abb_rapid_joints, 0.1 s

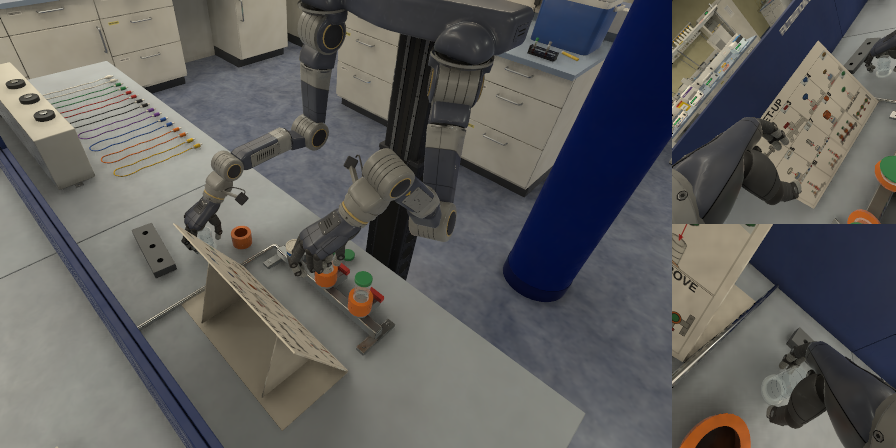R joints 9 11 -9 78 2 -51 0, 531 -204 29, 0 0 -100, 100 0 0, 57, tips 14 11 125, 24 82 126, 6 82 125, -10 40 66, -22 39 60. L joints 35 34 -24 104 35 -100 -19, 501 239 282, 0 0 -100, -90 44 0, 56, tips 15 -11 124, 24 -82 126, 6 -82 125, -10 -40 66, -22 -39 59. Torso joints 765. Base. Camera 874 627 895, -53 -50 -68, -71 70 4
T_ROB_R: MoveAbsJ [8.7,10.6,-8.7,77.7,1.7,-51.2,-0.3], vmax, fine, tool0;
T_ROB_R: g_MoveTo 56.6;
T_ROB_R: Set_thumb [14.5,10.5,124.6];
T_ROB_R: Set_index [23.7,82.2,125.6];
T_ROB_R: Set_middle [6.3,82.0,125.0];
T_ROB_R: Set_ring [-10.0,40.3,65.7];
T_ROB_R: Set_little [-21.6,38.9,59.5];
T_ROB_L: MoveAbsJ [34.6,34.2,-24.0,104.1,34.6,-100.1,-19.3], vmax, fine, tool0;
T_ROB_L: g_MoveTo 55.8;
T_ROB_L: Set_thumb [14.7,-11.2,124.3];
T_ROB_L: Set_index [23.9,-82.2,125.6];
T_ROB_L: Set_middle [6.1,-81.8,125.4];
T_ROB_L: Set_ring [-9.7,-40.2,65.6];
T_ROB_L: Set_little [-21.5,-39.3,59.2];
Set_torso [765.0];
Set_base [0.0,0.0,0.0];

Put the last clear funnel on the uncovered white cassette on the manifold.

T_ROB_R: MoveAbsJ [8.7,10.6,-8.7,77.8,1.7,-51.2,-0.2], vmax, fine, tool0;
T_ROB_R: g_MoveTo 45.6;
T_ROB_R: Set_thumb [15.5,18.5,124.6];
T_ROB_R: Set_index [23.7,74.2,125.6];
T_ROB_R: Set_middle [6.3,74.0,125.0];
T_ROB_R: Set_little [-21.4,38.8,59.6];
T_ROB_L: g_MoveTo 56.2;
T_ROB_L: Set_thumb [14.7,-11.3,124.4];
T_ROB_L: Set_index [23.8,-82.4,125.6];
T_ROB_L: Set_middle [6.1,-81.9,125.3];
T_ROB_L: Set_ring [-9.8,-40.3,65.2];
T_ROB_L: Set_little [-21.4,-39.5,58.7];
Set_base [0.0,0.1,0.0];
